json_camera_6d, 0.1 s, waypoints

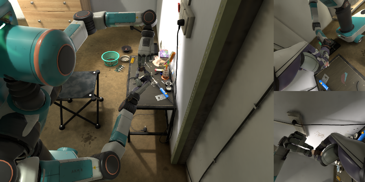R 25 -113 943, -17 -96 20, 97 -13 21, 12, tips 14 34 122, 23 59 122, 8 61 123, -8 29 64, -17 31 57. L 27 -142 924, -2 69 72, 14 -71 69, 0, tips 31 -42 119, 26 -62 123, 6 -50 119, -8 -29 65, -17 -31 57. Camera 1223, 0 -70 -72
{"right": {"position": [0.025, -0.113, 0.943], "rotation": [0.175, -0.230, -0.957, 0.970, -0.126, 0.208], "gripper": 0.012, "thumb": [0.014, 0.034, 0.122], "index": [0.023, 0.059, 0.122], "middle": [0.008, 0.061, 0.123], "ring": [-0.008, 0.029, 0.064], "little": [-0.017, 0.031, 0.057]}, "left": {"position": [0.027, -0.142, 0.924], "rotation": [-0.989, -0.120, 0.084, 0.144, -0.711, 0.688], "gripper": 0.000, "thumb": [0.031, -0.042, 0.119], "index": [0.026, -0.062, 0.123], "middle": [0.006, -0.050, 0.119], "ring": [-0.008, -0.029, 0.065], "little": [-0.017, -0.031, 0.057]}}

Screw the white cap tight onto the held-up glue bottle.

{"right": {"position": [0.027, -0.112, 0.944], "rotation": [0.168, -0.236, -0.957, 0.971, -0.130, 0.202], "gripper": 0.000, "thumb": [0.020, 0.068, 0.104], "index": [0.021, 0.046, 0.118], "middle": [0.005, 0.044, 0.115], "ring": [-0.008, 0.029, 0.062], "little": [-0.016, 0.031, 0.057]}, "left": {"position": [0.026, -0.142, 0.922], "rotation": [-0.990, -0.120, 0.072, 0.137, -0.718, 0.682], "gripper": 0.058, "thumb": [0.018, -0.008, 0.123], "index": [0.025, -0.083, 0.123], "middle": [0.006, -0.086, 0.123], "ring": [-0.009, -0.030, 0.074], "little": [-0.017, -0.031, 0.067]}}
